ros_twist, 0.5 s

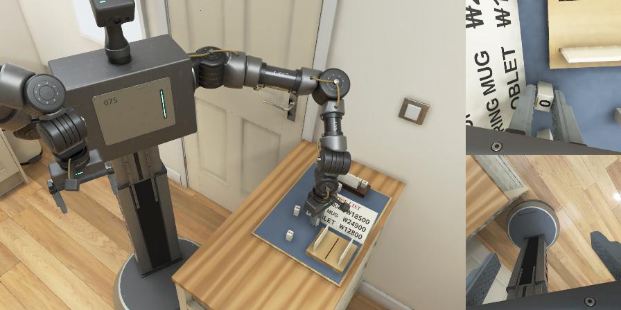R 335 -192 432, 0 0 -100, 0 -100 0, 110. L 427 481 39, 0 0 -100, 15 -99 0, 20. Base. Camera 1027 -174 1129, -65 35 -68, 47 88 0

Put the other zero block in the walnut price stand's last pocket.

right_twist: {linear: {x: 0.000, y: 0.000, z: 0.000}, angular: {x: 0.00, y: 0.00, z: 0.00}}
right_gripper: {position: 0.110}
left_twist: {linear: {x: 0.000, y: 0.000, z: 0.022}, angular: {x: 0.00, y: 0.00, z: 0.00}}
left_gripper: {position: 0.000}
cmd_vel: {linear: {x: 0.000, y: 0.000}, angular: {z: 0.000}}
